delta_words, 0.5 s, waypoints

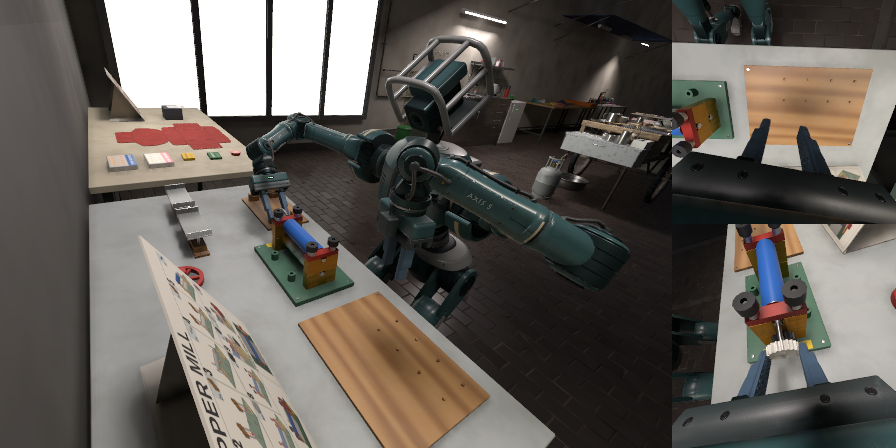R -123 439 834, 39 71 -59, -83 0 -55, 39. L 151 349 497, 1 100 0, 38 0 -93, 38. Base. Camera 522, 5 48 88, 99 -11 0

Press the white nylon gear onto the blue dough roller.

R right 4 near 6 close 37 L right 0 B500500501
